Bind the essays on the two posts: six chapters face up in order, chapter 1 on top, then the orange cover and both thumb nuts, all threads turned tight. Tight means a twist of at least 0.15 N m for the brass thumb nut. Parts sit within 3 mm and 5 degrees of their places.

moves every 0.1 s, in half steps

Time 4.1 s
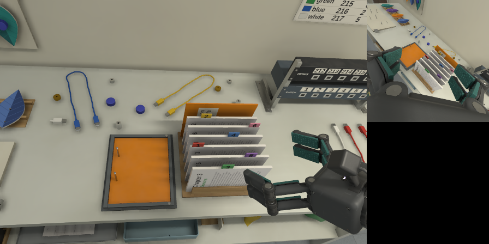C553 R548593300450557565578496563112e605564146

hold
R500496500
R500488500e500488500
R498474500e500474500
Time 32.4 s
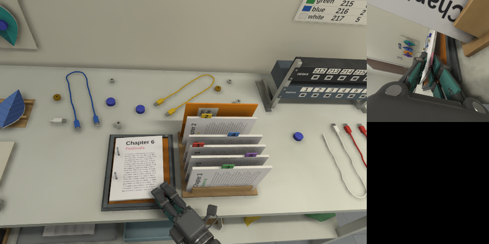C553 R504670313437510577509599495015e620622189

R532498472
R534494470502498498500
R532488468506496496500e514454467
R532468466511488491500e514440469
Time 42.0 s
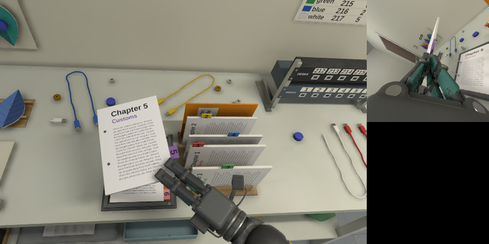C553 R505626308423502564515598516007e626583188

R483596517483518517500e496578534
R492604525485516513500e492574539
R496598526487512511500e490570535
R497588522491510509500
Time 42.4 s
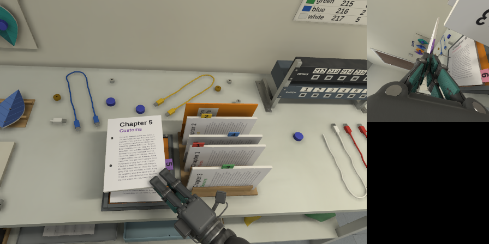C553 R502647312431502572505600502007e624599195

R499568514494508506500
R498550508496504502500
R498534502
R500526500
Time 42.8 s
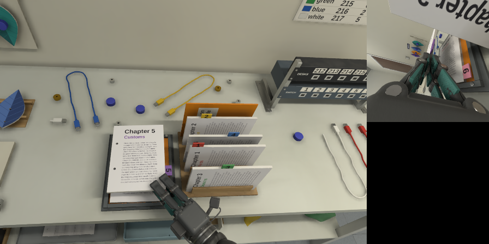C553 R502658314433503574503600499007e623606199

R498514500
R498504500
hold
hold
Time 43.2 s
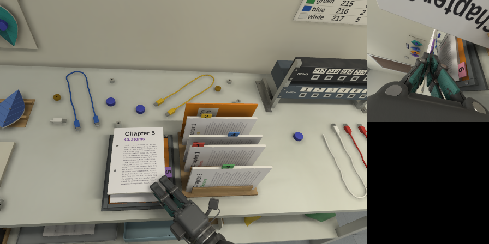C553 R502661314433503574503600498007e622607199

R498504500502500502500
R496508500
R496510502
R498510502
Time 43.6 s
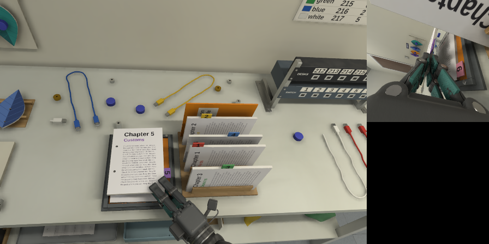C553 R502662314433502574502600499007e622608200

R500512500
R500514500
R500520500500500498500
R500526500498500496500
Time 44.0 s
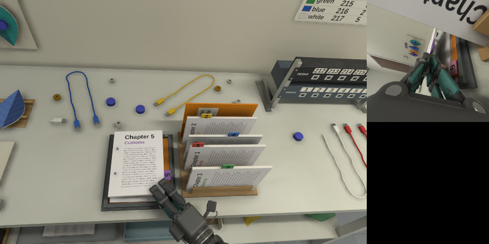C553 R502666315433503574503600499007e622610201

R500526498498502494500
R502522498
R502512498500500498500
hold
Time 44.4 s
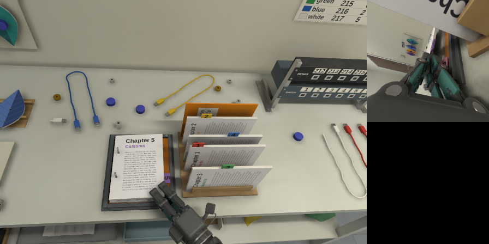C553 R502670314434506575506600498007e621611201

hold
hold
hold
R502500500498500500510
R502500500498500500508
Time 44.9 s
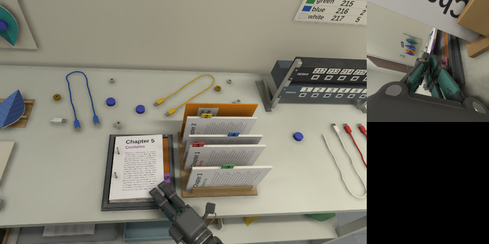C553 R502670314434507574506600496013e621611201

hold
hold
R498500500
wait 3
R507500492
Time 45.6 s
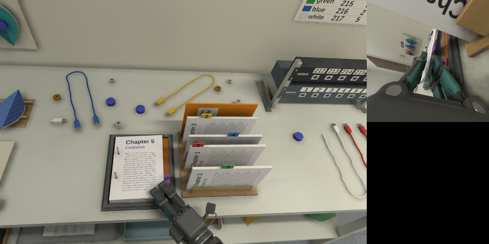C553 R502670314434507574506600496015e621611201

R517500485
R527498478
R532498474502500500500
R532492472504498498500
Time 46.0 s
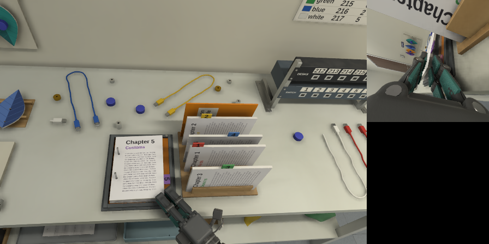C553 R508670310434507575506600497015e623607195

R532484472506494496500
R533466476511488489500
R533448478519480485500
R535440478523476483500
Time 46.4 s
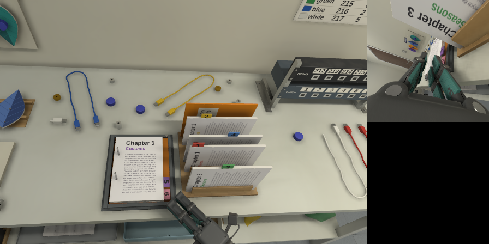C553 R514665305430506571512599504015e625594191

R539442480523476481500
R543444479525476480500
R547446477525476480500
R549448477525476480500
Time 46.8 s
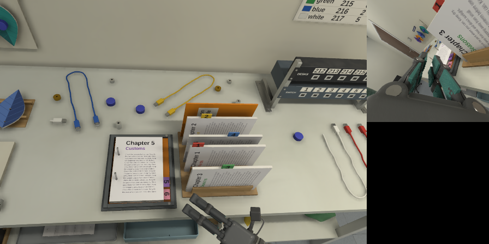C553 R523653300419505559523594524015e625574188

R549448479523474481500
R549450481523474481500
R549452485525476480500
R547454489525476482500e491450487
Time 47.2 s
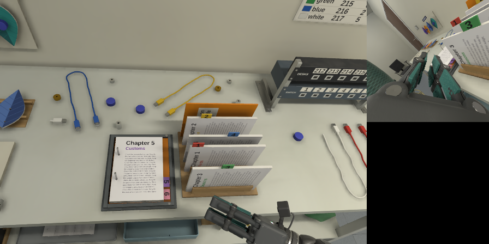C553 R535641295410509544531583547015e623558185

R550456497523476481500e490456495
R551460507523474481500e489458511
R549464517525474480500
R550472529525476480500
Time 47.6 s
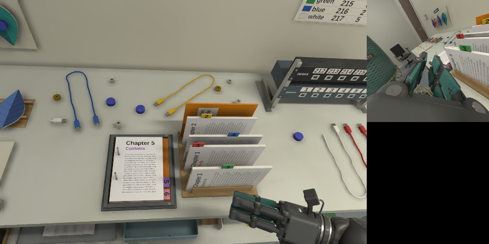C553 R545634295406514531531571563015e621549186

R551476541525476482500
R551484555525476482500
R550490569523476481500
R551496581523476481500
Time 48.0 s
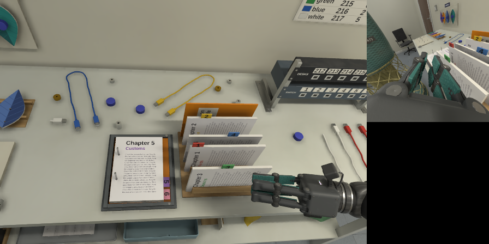C553 R558630306404525516527551582015e618545199

R550500589525478480500e484508591
R550502593525478480500e482516591
R552502593525478480500
R552502593525478480500
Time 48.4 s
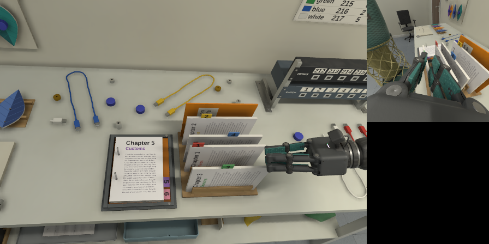C553 R568630323406535506518534592015e614547219

R550502593523478483500
R548502589523478483500
R541508582523478481500
R520518563523478481500e472524564
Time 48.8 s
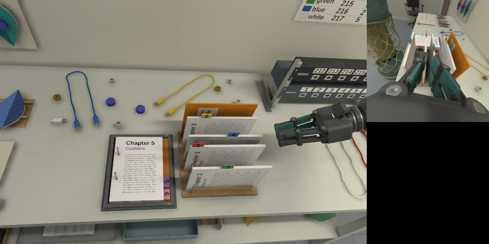C553 R581631344413548496503514599015e607552239

R498532540523480483500e481518541
R487532519519486487500e491508519
R486524505513490491500
R490512501
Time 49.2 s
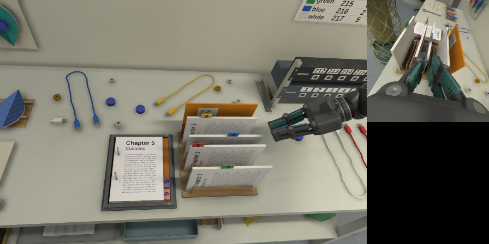C553 R580637349418557493492501600015e604555245

hold
R498500500500500498500
hold
hold
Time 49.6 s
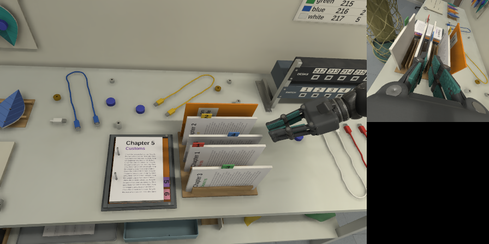C553 R579637349419558493491500600015e604554245

R492504498
R484512499
R476518499
R470522498
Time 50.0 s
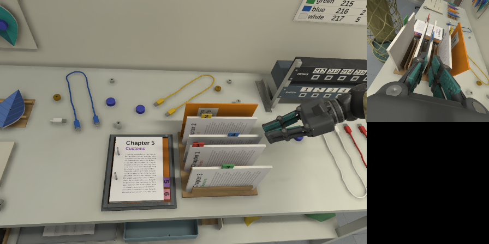C553 R577639349419558493492500600015e604555245

R466524496
R466522498
R472518498
R480512499
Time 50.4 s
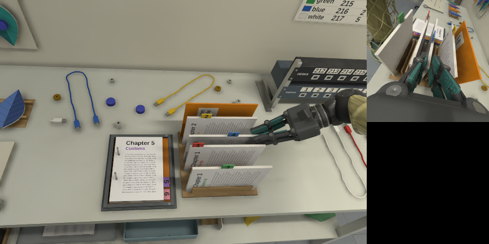C553 R569645348419558493492500600015e603555246

R488506499
hold
R500500500
R500500500500500500485
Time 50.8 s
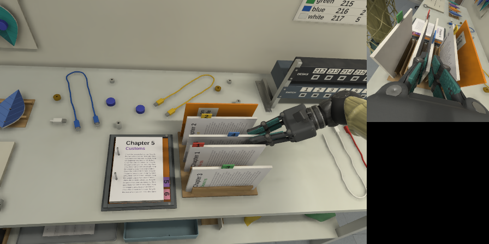C553 R568646348419558493492500600015e603555246

hold
hold
hold
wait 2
R500488500
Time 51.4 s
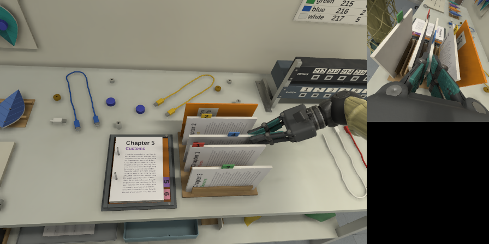C553 R568646348419558493492501600007e603555246

R500476500
R500464500
R498460500
R498458500
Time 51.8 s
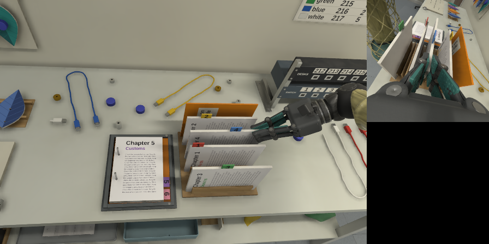C553 R568639348420559493492500600007e603551245

R498456500e501484490
R498446500e501480486
R500432500e497470486
R500410500e495456482
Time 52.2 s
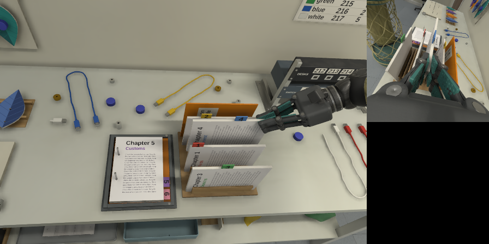C553 R568628348419559493492500600007e603545242

R498396500e493452480
R498390500e489450481
R498394498498500502500e489454481
R490404495494504504500
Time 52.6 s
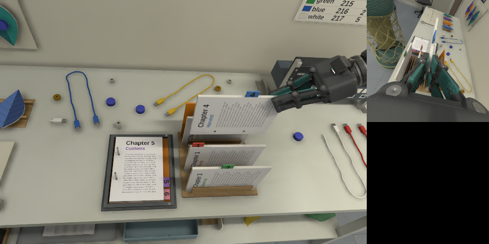C553 R568605348419559493492501600007e600534238

R479424489491508509500
R467460482485516515500
R457492479479520519500
R452512475477522521500
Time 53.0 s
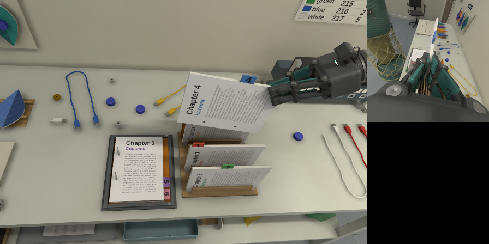C553 R560596344413549497504513599007e601529233

R450518475477522521500
R450518475475522522500e522516469
R450518475475522522500
R452520475477522521500
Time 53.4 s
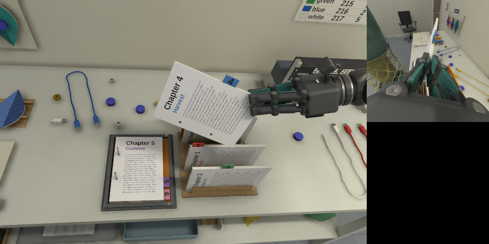C553 R551599339407537503515530594007e605531226

R452520475477522521500
R452518473475522522500
R450518473475522520500
R450518475477524519500
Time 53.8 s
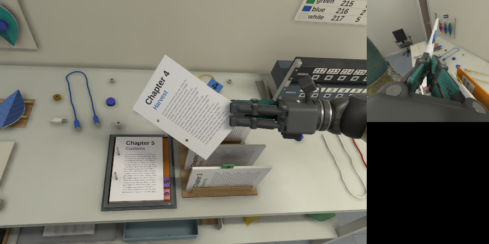C553 R539603333404523516526551582007e608533220

R452520475477522519500
R452520475475522522500
R452520475475522522500
R452520475477522521500
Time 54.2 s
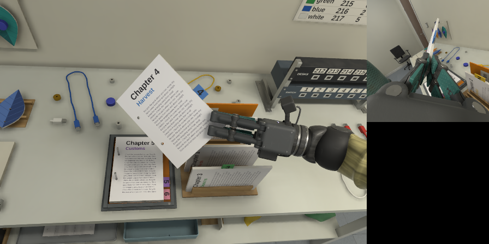C553 R529608328405513529529569567007e612536214

R452518475477522519500
R452518475477522519500e522538471
R452518475477522519500
R454520475477522521500
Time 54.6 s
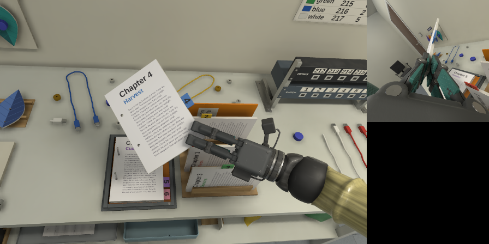C553 R518611323410506543529583548007e616543207

R454522475477522521500
R454526475477522521500
R456532477477522521500
R459542479477522521500
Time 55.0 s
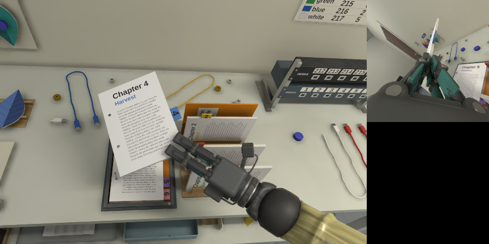C553 R509618318418502558522593528007e621558202

R463554480477522521500e523606481
R469570482479522519500e512582501
R475584486479520519500e501568522
R484600493481518517500e500574526
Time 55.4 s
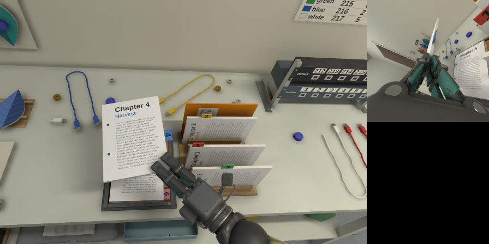C553 R503633315428501570511599509007e624576201

R494606498485514513500
R500600498489512511500
R500586498491510509500
R498564500492506506500
